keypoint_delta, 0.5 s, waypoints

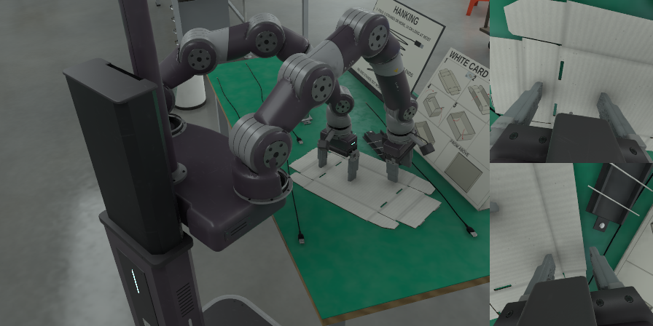R 378 808 1102, 13 98 15, 70 -20 69, 60. L 211 824 1144, 0 100 0, 70 0 -72, 94. Base. Camera 838, -4 56 82, 100 7 0

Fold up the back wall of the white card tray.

R534512531439474441440529442 L501516500503500500493498503 B500500500
